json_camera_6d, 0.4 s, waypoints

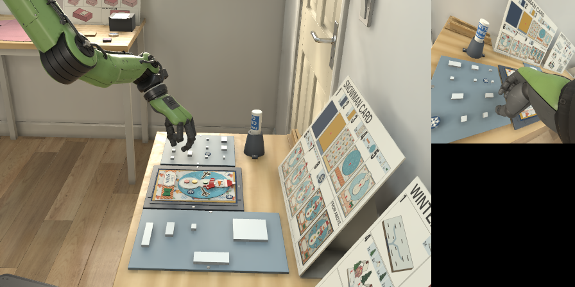R -96 0 1341, 0 89 45, 82 26 -50, 25, tips 15 27 124, 24 67 125, 6 67 125, -10 40 66. Base. Camera 645, 2 -89 -45
{"arm": {"position": [-0.096, 0.000, 1.341], "rotation": [0.566, -0.374, 0.735, 0.824, 0.256, -0.505], "gripper": 0.025, "thumb": [0.015, 0.027, 0.124], "index": [0.024, 0.067, 0.125], "middle": [0.006, 0.067, 0.125], "ring": [-0.010, 0.040, 0.066]}, "base": [0.000, 0.000, 0.000]}

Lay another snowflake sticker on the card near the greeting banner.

{"arm": {"position": [-0.097, 0.000, 1.341], "rotation": [0.566, -0.373, 0.735, 0.825, 0.254, -0.506], "gripper": 0.026, "thumb": [0.015, 0.027, 0.124], "index": [0.024, 0.067, 0.125], "middle": [0.006, 0.066, 0.126], "ring": [-0.010, 0.040, 0.066]}, "base": [0.015, 0.001, 0.160]}
